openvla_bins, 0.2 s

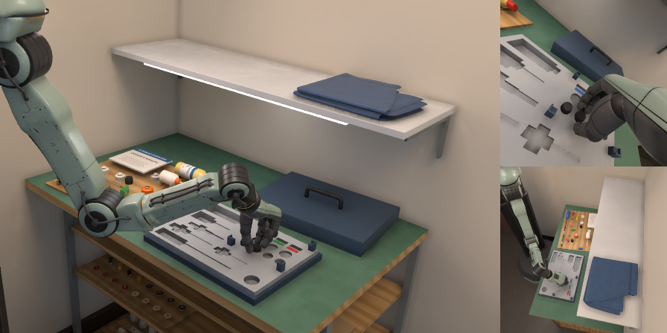R 16 206 1466, -6 92 40, 65 -27 71, 29, tips 19 31 148, 31 79 150, 9 80 150, -14 52 68. Base. Camera 1625, 6 -91 -40

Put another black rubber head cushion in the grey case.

122 110 126 128 130 129 84 128 126 128 128 130 128 128 130 128 128 126 133 128 128 128
